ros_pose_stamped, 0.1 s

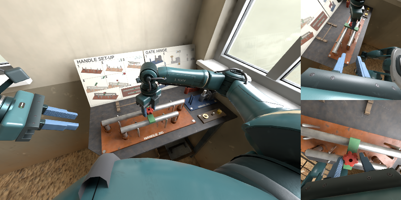R 416 -138 127, 0 0 -100, 44 -90 0, 52. L 353 127 265, 11 -63 -76, -99 -17 -1, 33. Base. Head -20 45. Camera 106 -29 528, 67 -25 -70, -35 -94 0
right_pose: {position: {x: 0.4163, y: -0.1379, z: 0.1269}, orientation: {x: -0.974, y: -0.226, z: 0.001, w: 0.001}}
right_gripper: {position: 0.0516}
left_pose: {position: {x: 0.3529, y: 0.1274, z: 0.2650}, orientation: {x: 0.717, y: -0.607, z: 0.264, w: 0.219}}
left_gripper: {position: 0.0326}
base: {forward: 0.0000, left: 0.0000, turn_left: 0.000}
head: {pan: -0.357, tilt: 0.781}

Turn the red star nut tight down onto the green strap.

right_pose: {position: {x: 0.4163, y: -0.1379, z: 0.1279}, orientation: {x: -0.896, y: -0.443, z: 0.001, w: 0.001}}
base: {forward: -0.0002, left: 0.0000, turn_left: 0.000}
head: {pan: -0.356, tilt: 0.781}
